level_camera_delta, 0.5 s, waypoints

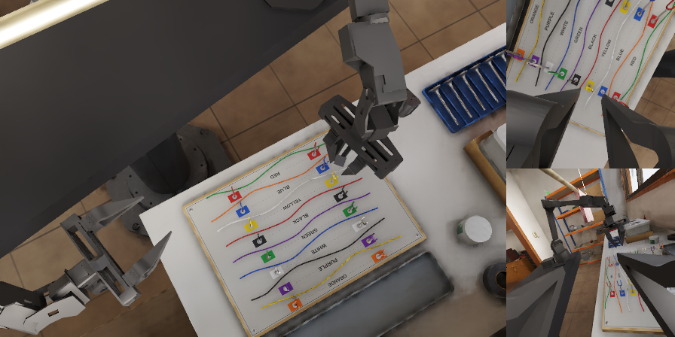R -158 678 136, 76 4 65, 65 8 -76, 66. L 146 778 255, -14 97 -17, -62 5 78, 27. Camera 1692, -1 95 30, 100 1 0

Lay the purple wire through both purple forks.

R500500500500500500500 L491551455517514485497
